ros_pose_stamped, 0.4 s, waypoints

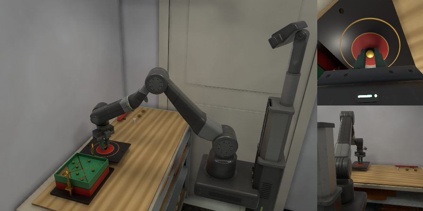R 688 50 66, 0 0 -100, -42 -91 0, 21. Base. Camera 36 1104 896, 28 -86 -43, -95 -31 0
pose: {position: {x: 0.6882, y: 0.0500, z: 0.0657}, orientation: {x: -0.977, y: 0.215, z: -0.002, w: 0.001}}
gripper: {position: 0.0209}
base: {forward: 0.0000, left: 0.0000, turn_left: 0.000}

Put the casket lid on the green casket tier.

pose: {position: {x: 0.6867, y: 0.0596, z: 0.2072}, orientation: {x: -0.984, y: 0.181, z: -0.001, w: 0.001}}
gripper: {position: 0.0000}
